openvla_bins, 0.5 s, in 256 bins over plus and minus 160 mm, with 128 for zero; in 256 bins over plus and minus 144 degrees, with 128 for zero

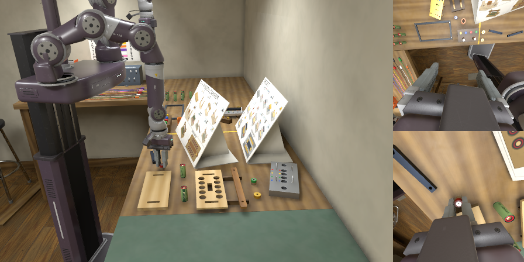R -141 131 1252, 4 92 39, 97 6 -24, 19. L -244 -449 1580, 3 92 38, -24 38 -89, 94. Base. Camera 1488, -3 -92 -39

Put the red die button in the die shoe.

123 75 94 128 128 128 23 128 128 128 128 128 128 255 128 128 128
